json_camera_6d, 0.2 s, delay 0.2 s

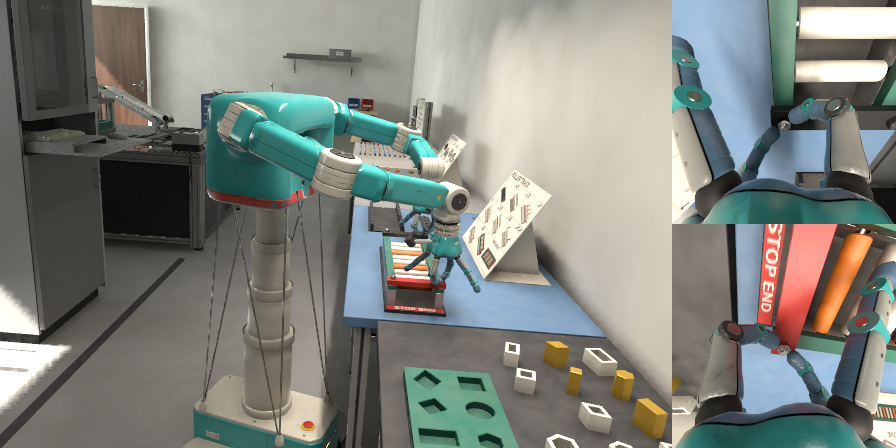R 256 144 1323, -6 96 29, 60 -19 78, 16, tips 0 -15 110, 95 0 110, 0 14 109, -95 0 109. L 279 33 1716, -6 96 28, -75 14 -65, 18, tips 0 16 111, 96 0 108, 0 -16 111, -96 0 109. Base. Camera 559, 6 -96 -27
{"right": {"position": [0.256, 0.144, 1.323], "rotation": [-0.799, -0.216, 0.561, 0.598, -0.195, 0.777], "gripper": 0.016, "thumb": [0.000, -0.015, 0.110], "index": [0.095, 0.000, 0.110], "middle": [0.000, 0.014, 0.109], "ring": [-0.095, 0.000, 0.109]}, "left": {"position": [0.279, 0.033, 1.716], "rotation": [0.663, 0.248, -0.707, -0.746, 0.139, -0.651], "gripper": 0.018, "thumb": [0.000, 0.016, 0.111], "index": [0.096, 0.000, 0.108], "middle": [0.000, -0.016, 0.111], "ring": [-0.096, 0.000, 0.109]}, "base": [0.000, 0.000, 0.000]}

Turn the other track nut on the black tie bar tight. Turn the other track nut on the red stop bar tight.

{"right": {"position": [0.256, 0.143, 1.322], "rotation": [-0.913, -0.167, 0.372, 0.404, -0.237, 0.884], "gripper": 0.019, "thumb": [0.000, -0.017, 0.111], "index": [0.097, 0.000, 0.108], "middle": [0.000, 0.016, 0.111], "ring": [-0.096, 0.000, 0.108]}, "left": {"position": [0.278, 0.038, 1.717], "rotation": [0.904, 0.174, -0.390, -0.422, 0.224, -0.879], "gripper": 0.018, "thumb": [0.000, 0.016, 0.111], "index": [0.096, 0.000, 0.109], "middle": [0.000, -0.016, 0.111], "ring": [-0.096, 0.000, 0.109]}, "base": [0.000, 0.000, 0.000]}
